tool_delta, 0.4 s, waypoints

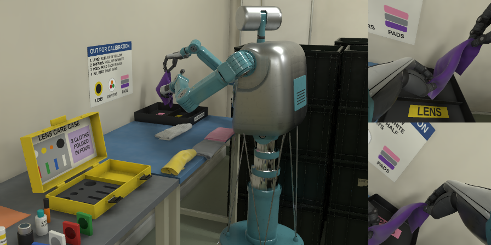R -95 359 2524, -32 94 14, -85 -35 39, 0, tips 16 43 122, 19 58 125, 4 56 124. L -81 487 2443, 19 54 82, 98 -13 -14, 1, tips 18 -42 122, 22 -58 124, 4 -57 124. Base. Camera 1462, 0 26 97, 100 -1 0

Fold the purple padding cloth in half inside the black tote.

R482501522502500499500t503521490i501481492m501493496 L504478482497473521499t501480491i498515494m500506497 B500500500
